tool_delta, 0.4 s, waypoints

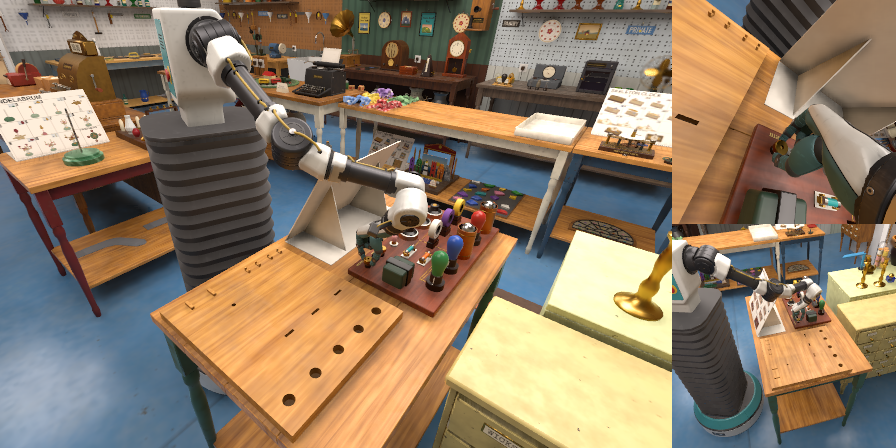R 97 570 765, 0 100 0, -66 0 75, 9, tips 15 29 124, 15 62 125, 7 44 64, -10 41 57, -21 41 52. Base. Camera 597, 1 51 86, 100 -1 0

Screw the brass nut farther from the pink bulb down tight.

R500500500500500501506t499495500i500505500m500501501r500501501l500500499 B500501500
